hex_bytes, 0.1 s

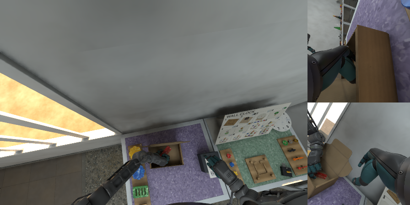R 283 758 -38, -33 83 46, -47 -56 68, 28, tips 15 17 124, 15 77 125, 6 43 75, -10 40 66. L 76 970 -6, 43 76 49, -75 -1 67, 34, tips 15 -13 125, 15 -80 126, 6 -44 74, -10 -40 66. Base. Head -11 69. Camera 989, 0 93 36, 100 0 0

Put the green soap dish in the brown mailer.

800800800800800800B728008008008008008008008008008008008007A77F678B82A7C7832A61800800800800800800800800800800800800800800800800800
